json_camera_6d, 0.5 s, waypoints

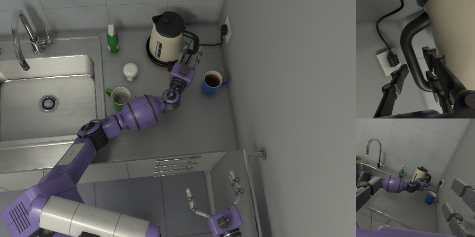R 95 195 1249, -34 -87 36, 94 -33 10, 128. L 66 -292 1666, 37 -87 32, -92 -39 -1, 42. Camera 1621, 8 -30 -95
{"right": {"position": [0.095, 0.195, 1.249], "rotation": [-0.030, -0.375, -0.926, 0.940, -0.326, 0.102], "gripper": 0.128}, "left": {"position": [0.066, -0.292, 1.666], "rotation": [-0.138, 0.288, 0.948, -0.919, -0.394, -0.015], "gripper": 0.042}}

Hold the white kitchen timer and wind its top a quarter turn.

{"right": {"position": [0.096, 0.194, 1.249], "rotation": [-0.030, -0.376, -0.926, 0.940, -0.326, 0.102], "gripper": 0.128}, "left": {"position": [0.055, -0.266, 1.657], "rotation": [-0.136, 0.284, 0.949, -0.920, -0.393, -0.014], "gripper": 0.043}}
